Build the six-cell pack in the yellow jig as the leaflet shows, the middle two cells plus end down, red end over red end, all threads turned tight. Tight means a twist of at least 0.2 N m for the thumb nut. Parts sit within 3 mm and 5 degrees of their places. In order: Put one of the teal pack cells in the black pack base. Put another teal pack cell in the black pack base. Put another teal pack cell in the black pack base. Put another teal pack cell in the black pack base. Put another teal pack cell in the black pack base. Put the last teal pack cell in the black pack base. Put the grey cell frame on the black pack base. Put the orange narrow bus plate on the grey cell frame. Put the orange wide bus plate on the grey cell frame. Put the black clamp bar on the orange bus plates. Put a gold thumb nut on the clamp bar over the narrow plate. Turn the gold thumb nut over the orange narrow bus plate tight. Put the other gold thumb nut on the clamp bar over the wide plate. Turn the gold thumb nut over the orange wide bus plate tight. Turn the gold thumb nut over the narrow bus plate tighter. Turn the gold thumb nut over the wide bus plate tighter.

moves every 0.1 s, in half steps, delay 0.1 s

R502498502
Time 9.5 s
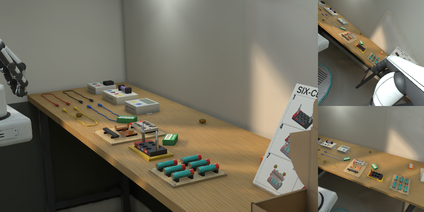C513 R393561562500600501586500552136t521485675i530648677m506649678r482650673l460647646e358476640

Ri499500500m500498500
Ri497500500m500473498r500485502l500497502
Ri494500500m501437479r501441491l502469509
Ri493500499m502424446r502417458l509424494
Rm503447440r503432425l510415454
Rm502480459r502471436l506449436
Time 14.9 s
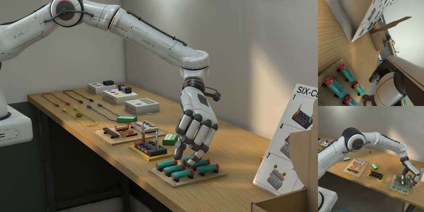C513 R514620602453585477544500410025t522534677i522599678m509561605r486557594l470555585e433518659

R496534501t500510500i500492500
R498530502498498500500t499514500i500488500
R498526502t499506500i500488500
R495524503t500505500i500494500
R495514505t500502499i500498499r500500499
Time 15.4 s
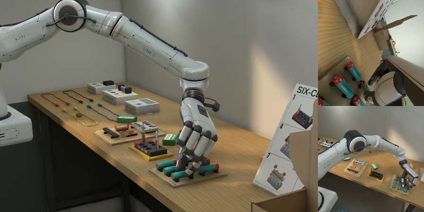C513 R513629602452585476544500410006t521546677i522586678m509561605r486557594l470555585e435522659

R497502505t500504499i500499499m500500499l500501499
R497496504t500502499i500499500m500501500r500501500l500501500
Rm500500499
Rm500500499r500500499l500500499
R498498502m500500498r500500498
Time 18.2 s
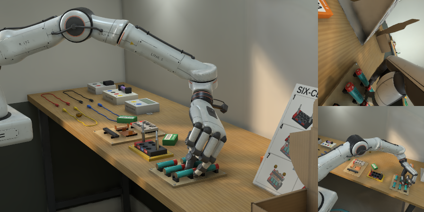C513 R520631607452585476544500410008t521546676i522588679m509562605r486557593l470556584e438530662

Rt501504501i501493500
Rt501504500
Rt500505500i500501500
Rt500501499i500497498l500500499
Ri500497499m500499499r500500499
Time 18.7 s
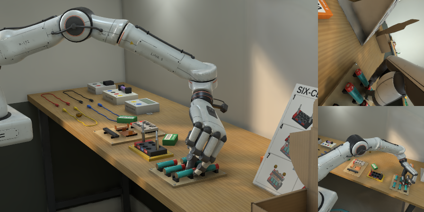C513 R520631607453585476544500410004t521549677i522586679m509562605r486557594l470556585e438530662

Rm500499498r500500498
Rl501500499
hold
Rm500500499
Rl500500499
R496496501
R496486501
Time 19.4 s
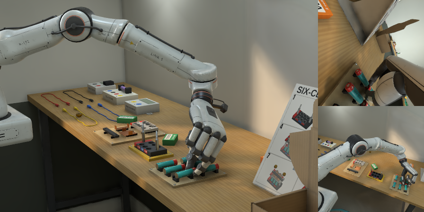C513 R520630607453585476544500410004t521548676i522585679m509562603r486557592l470556583e438530662

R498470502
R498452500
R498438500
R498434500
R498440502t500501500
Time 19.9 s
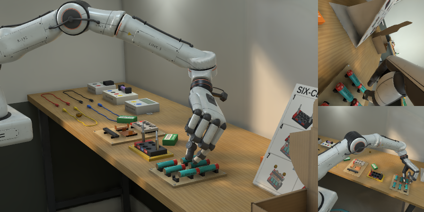C513 R520620607453585476545499410002t521549676i522583678m509562603r486557592l470556582e436525662

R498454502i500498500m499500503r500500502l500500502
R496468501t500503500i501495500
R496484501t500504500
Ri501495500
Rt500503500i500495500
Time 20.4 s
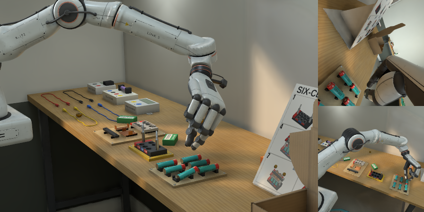C513 R520611607453585476544500410000t522552676i523578678m508562606r486557593l469556584e434520662

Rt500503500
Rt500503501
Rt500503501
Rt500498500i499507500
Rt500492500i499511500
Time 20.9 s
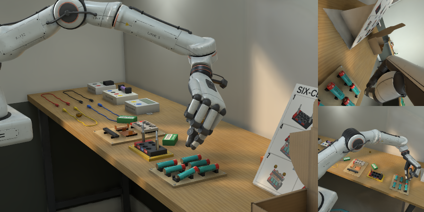C513 R520611607453585476544500410000t522555677i523575679m508562606r486557593l469556584e434520662

Rt499486499i498515499
Rt500483500i499518500
Rt500486500i499514500
Rt500492500
hold
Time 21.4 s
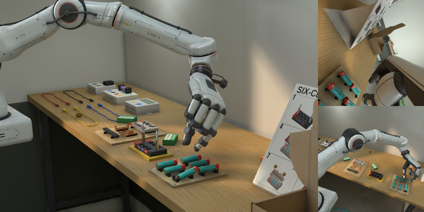C513 R520611607453585476544500410022t521536677i522597678m508562606r486557593l469556584e434520662

hold
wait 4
R498514498
R501532496
R503552495500502500500
R503560495t500504500i499497500
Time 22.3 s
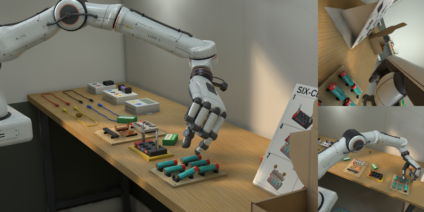C513 R520615607453585476544500410024t521534677i522598678m508562606r486557593l469556584e435522662

R501556496t500509500i500492500
R500542500500502498500t500513500i500488500
R498532502t500501500i500497500
R496528501t500501500i500498500m500500499r500500499l501500499
R497514504t500501500i501497500m499500500r500500501l501500500
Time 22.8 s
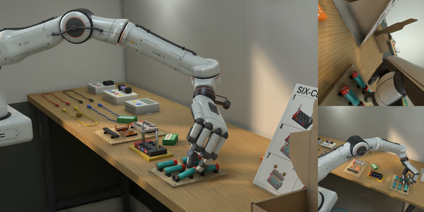C513 R521628606452585477543500410009t521544677i522589678m508562606r486557593l469556584e439531661

R496504507t500504500i501495500
Rt500505500
Rt500502499m500500499r500500499
Ri500498500m500500498l500500499
Rt500501500r500500498
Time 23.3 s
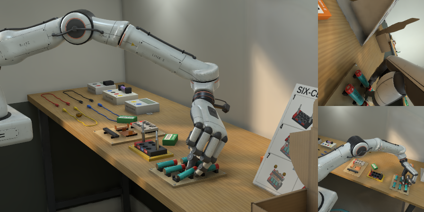C513 R521631607452585477543500410005t521547677i523585678m508562605r486557594l470556584e439532661

Ri500498499l500500499
Ri499499499m501500499
Rr499500499l500500499
hold
Ri500499500
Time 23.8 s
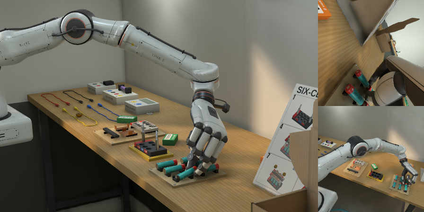C513 R521631607452585477543500410005t521546677i522584678m509562603r486557592l470556583e439532661

hold
hold
R496486499
R496470499
R498450502
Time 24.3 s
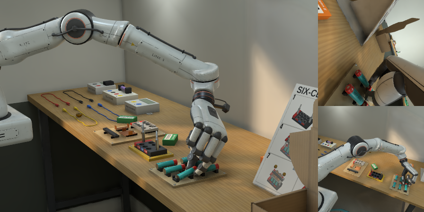C513 R521630607452585477543500410005t521547677i522584678m509562603r486557592l469556582e439531661

R498438502
R498434502
R498438500
R498452500
R496468501
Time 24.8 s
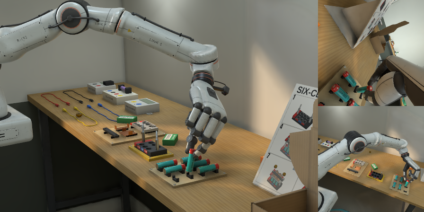C513 R521615607453585477543500410005t521547677i522584678m509562603r486557592l469556582e436523662

R496484501
hold
hold
hold
R491488512t499503499i500497499
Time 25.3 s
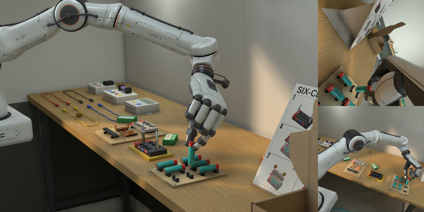C513 R521611607453585477543500410005t521547677i522584678m509562603r486557592l469556582e435522662

R482476529500502498500t500505499i501495499m500500497r500501497l501501498
R472462547501504496500m500500495r500500496l501501496
R463456560501508496500t500506499i501495499r500500496
R454454572498510498500m500500496r500501496l500501497
R450456582500510498500m500500496l500501497
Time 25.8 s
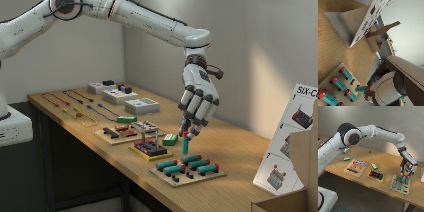C513 R516605616454586479540499408004t521547677i523583678m509562599r486557588l470557579e430512666

R449464585500508498500m500501497r500501497
R447474587500510498500m500501498r500501498
R445486589500510498500
R447492589502510498500
R446496591502510498500
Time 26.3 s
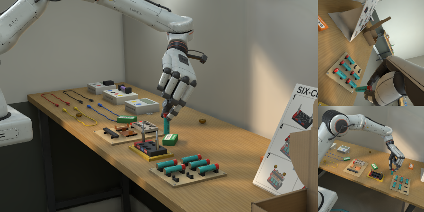C513 R504597636456588481533497406004t521548677i523583678m509563595r486558584l469558576e420498675

R447498587502510498500
R453508576502508500500
R466520556502506500500
R478530534
R489530514
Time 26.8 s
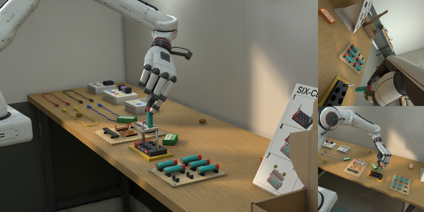C513 R491598659457589485526496404004t521548677i523583678m509563595r486559584l469558576e414493683

R495520503t501505499i500496499
Rt501504499m500499501r500500501l501500501
hold
Rl501499501
Rm500500501r500500501
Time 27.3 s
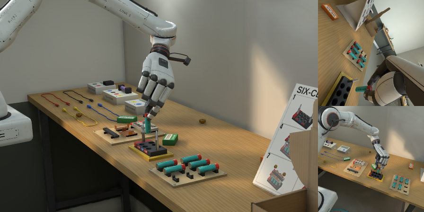C513 R489603662457589486525497403004t521548677i522584678m509562595r486559585l470558577e415495684

hold
hold
R500498498
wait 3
R498514500498500500500
R498530498496500499500
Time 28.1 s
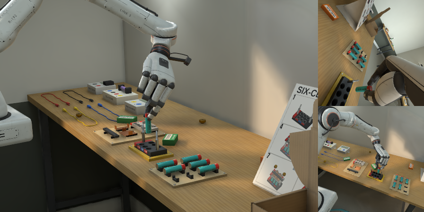C513 R490603661457589486525497403004t521548677i522584678m509562596r486558586l470557577e415495684

R498544498
R498546500498500498500
R498540500
R498530500
R498522500
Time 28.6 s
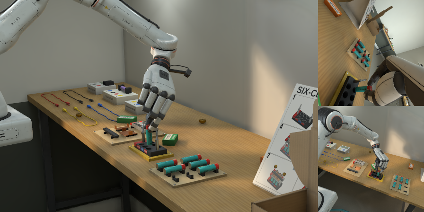C513 R490614661457589484525495403004t521548677i522584678m509562596r486558586l470557577e419499685

R498520500
R498522500
R498522500
R498514502
hold
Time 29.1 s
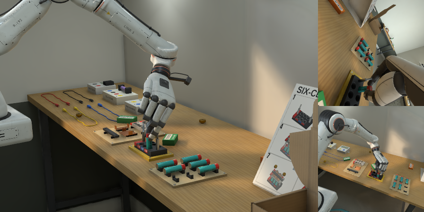C513 R490620661458589484525495403004t521548677i522584679m509562596r486558586l470557577e422502685

hold
hold
Rt500503499i501496499
R498498500t500501500i500499500
Rt500499500i500501500
Rt500498500i500501500
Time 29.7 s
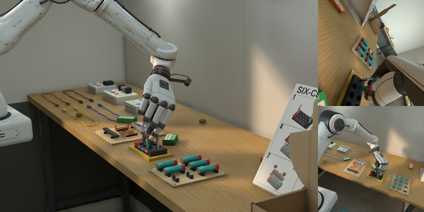C513 R490621661458589484525495403004t521548677i522585679m509562596r486558586l470557577e422502685

Rt500498500i500502500
Rt500497500i499502500
Rt500495500i499506499m500500501r500500501l500500501
Rt500490500i499510499m500499504r500500503l500499502
Rt500490500i499511500m500498505r500499506
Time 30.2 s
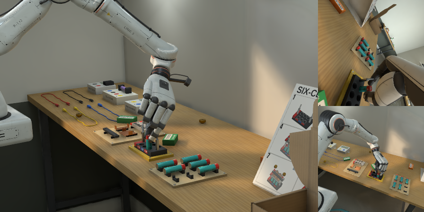C513 R490621661458589484525495403010t521544677i522588678m509563597r486558586l470557577e422502685

Ri500507500m500499505r500499506l500500502
Rr500500503l500500502
Rm499501503r500500502l500500502
Rt501500500l500500502
R498494500l501500502
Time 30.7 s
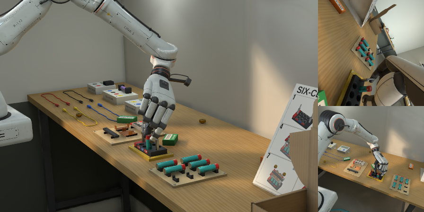C513 R490621661458589484525495403025t521534677i522599678m509561604r486557593l469556581e422502685

R498488500m500500501l501500502
R498470500l501500502
R501450496l500499502
R519440477500498500500
R536442454502496500500
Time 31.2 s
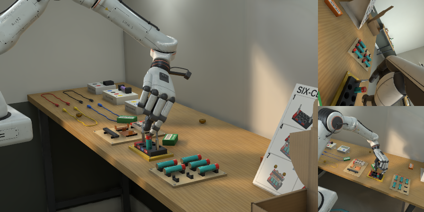C513 R490613660458589484525495403025t521534677i522599678m509561605r486557593l470555584e419499685

R555460432504494499500
R566480420503492496500
R569494414502490498500
R571498415503490496500
R571498415503490495500
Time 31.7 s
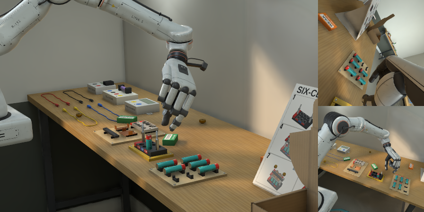C513 R507606641459590484532498405025t521534677i522599678m509561605r486557593l469555585e423502677

R569500414501490494500
R569510416501490496500
R565524422501490496500
R557544434501490494500
R543558452501492494500
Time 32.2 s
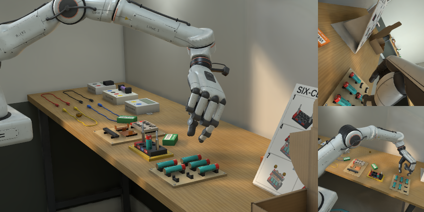C513 R526610619462591484540500408025t521534677i522599678m509561605r486557593l469555585e433517667

R529554467501494494500
R519538479
R506516491499496496500
R500504498
hold
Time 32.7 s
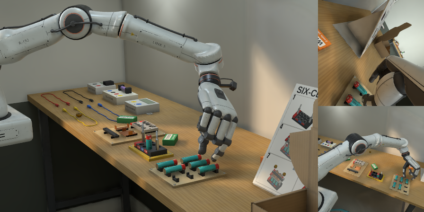C513 R532620612464592483544501410025t521534677i522599678m509561605r486557593l470555585e438528662

hold
hold
R498498502
hold
R497498504
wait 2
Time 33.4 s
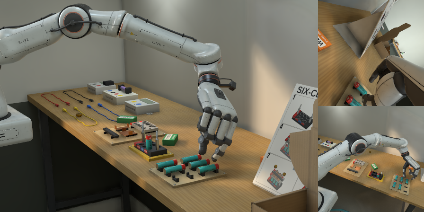C513 R532621612465592483544500410025t521534677i522599678m509561605r486557593l470555585e437527662

hold
R500510498
R501524496t500504500i500498500
R500532498t500509500i500492500
R498530500t500513500i500489500
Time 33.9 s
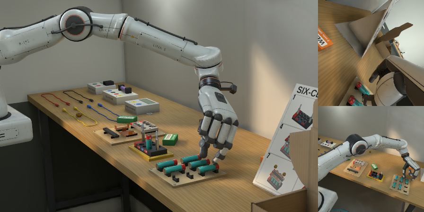C513 R532624612465592483544500410022t522536677i522598678m509561605r486557593l470555585e438529662

R498526502t500511500i500488500
R497522504t500501499i500499499l501500499
R497514505t500501499i500499499m500500499r499500499
R495502505i500499500m500501500r499500500l501500500
Rm500500499l500500499
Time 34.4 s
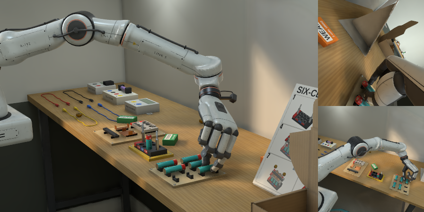C513 R532630613465592483544500410007t522546676i522588677m509562605r486557593l470555584e439533662

Rm500500499r500500499
R498498502m500500498l500501499
hold
Rr500500499l501500499
R500498502
R503498505
R505498505
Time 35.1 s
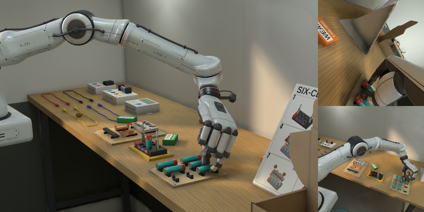C513 R532630613465592483544500410006t522547676i522587678m509562603r486557592l470556583e439533662

R505496505
R504496503
R502496502t500499501i499500500m500500501r500500501l500500501
R502492502t500498501i500501500m500500502r500500502l500500502
R505484505i500501500m500500502r500500502l500500502
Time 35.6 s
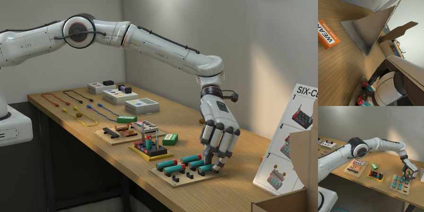C513 R534630614465592483544500410006t522547676i522587678m509562603r486557592l470555583e440535663

R512484509
R520492512
R520504510
R513512507
R505510505
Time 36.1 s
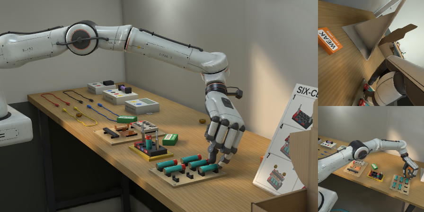C513 R538629616465592483544500410008t522546677i522588678m509562605r486557593l470555584e442542664

hold
R500498502
Rt500504500i500496500
Rt499506500i500495500
Rt500506500i500497500
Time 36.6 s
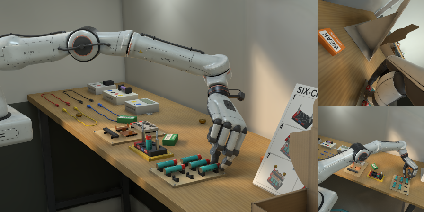C513 R539630617465592483544500410007t522546677i522587678m509562605r486557593l470555584e442545664

Rt500501499i500497499
Rt500501499m500500499r500500499l501500499
hold
Rm500500498r500501498
Rl500500499
hold
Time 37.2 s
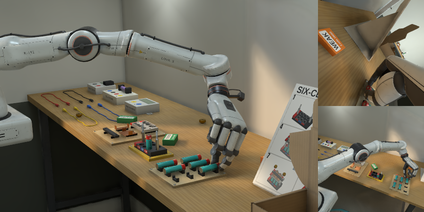C513 R539630616465592483544500410004t521549677i522585678m509562603r486558592l470555583e442545664

hold
R496486501
R496470501
R498450500
R498436500
R496434499
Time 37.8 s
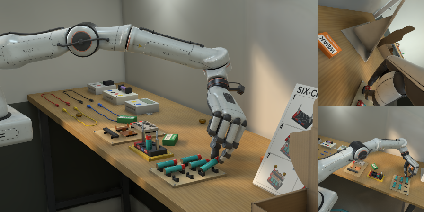C513 R539623616465592483544500410003t521549677i522584678m509562603r486558592l470555583e442542664

R496440501
R496454501t500501500
R498466502t500504500i500497500m500500502r500499502l500500502
R496484499t500504500
Rt500504500i500496500
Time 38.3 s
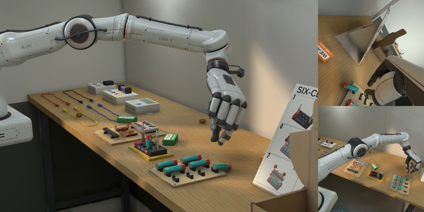C513 R539611617465592483544500410000t521552677i523582678m509562604r486557593l469555584e440536664

Rt500504500i501496500
R498496502t500504500i501496500
Rt500504500i501496500
Rt500503500i500496500
Rt500501500i500499500
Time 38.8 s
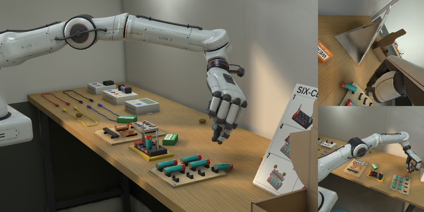C513 R539611616465592483544500410000t522557677i524577678m509562605r486557593l469555585e440536664

Rt500497500i500503500
Rt500488500i499512500
Rt500481500i498517500
Rt500481500i498518500
hold
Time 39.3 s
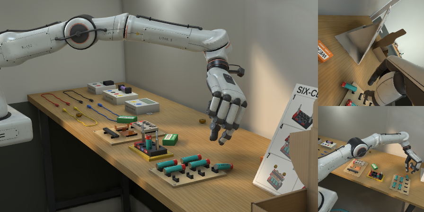C513 R539611616465592483544500410012t521543677i522590678m509562605r486557593l469555585e440536664

hold
hold
hold
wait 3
R503504507500494500500
R510514512500488500500
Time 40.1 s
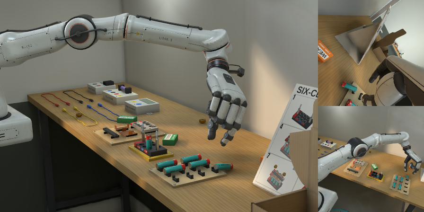C513 R539611616465592483544500410024t521535677i521598678m509562605r486557593l469555585e440536664

R519526518500484498500
R524534523500480498500
R525536526500476498500
R524532523498476498500
R517526518498482498500
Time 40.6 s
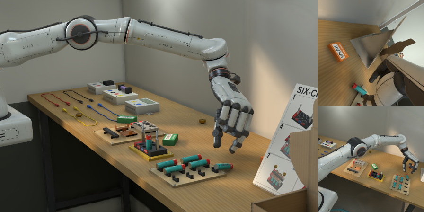C513 R546619622468592477560500420024t521535677i521598678m509562605r486557593l469555585e441537666

R512518513500488498500
R505508505
R502500502500498498500
hold
hold
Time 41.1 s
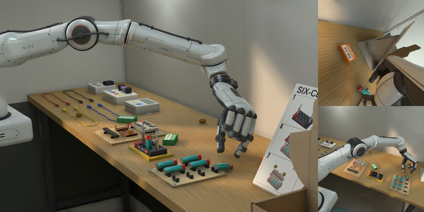C513 R548623624471592474566500425024t521535677i521598678m509562605r486557593l469555585e441537667

R498496500500500500500
hold
R496498499502500498500
R493498496506500493500
R489498492511498486500
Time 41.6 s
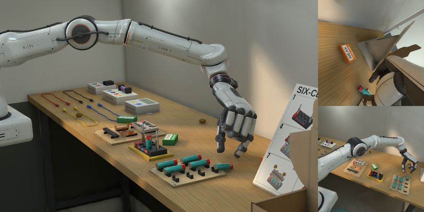C513 R548623624472593475566500425024t521535677i521598678m509562605r486557593l469555585e441537667

R486498489518498481500
R484500488523498476500
R482502486526498473500
R479502485527500471500
R479500485527500471500
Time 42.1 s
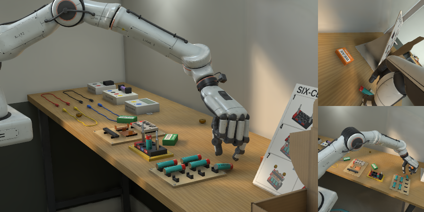C513 R546625621491599493567501426024t521535677i521598678m509562605r486557593l469555585e433518661

R481502486527498471500
R481504484527498471500
R481506484526498473500
R481508486526498473500
R484508488521498476500t500508500i500493500
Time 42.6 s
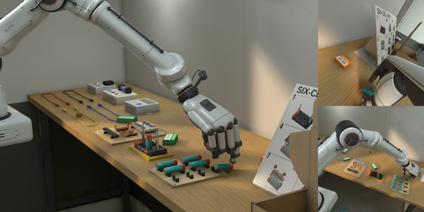C513 R543626619516597516569501428024t521535677i521598678m509562605r486557593l469555585e424506653

R488510489514500482500t500514500i501488500
R493506494506500491500t500506500i500493500
R496504499t500503499i500497499m500500499r500501499l501500499
Rt500502500i500496500m500500501r500500501l501500500
R498498500t500501500i500497500m500499500r500501500
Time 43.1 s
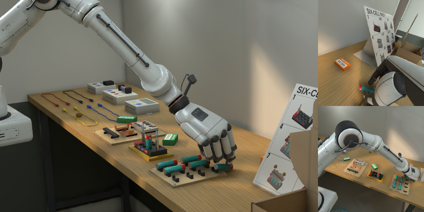C513 R542628618526593525569500428009t521544677i522588678m509562605r486557593l470555584e422505649

Rm500499499r500500499l500500499
Rt500502500i500498500m499500500r499500500l501500500
R499494504500500502500t500496500i499506500r500500501l500500501
R503488507496502507500t500490500i499512500m500500501l500500501
R506484509491504512500t499489500i499513500
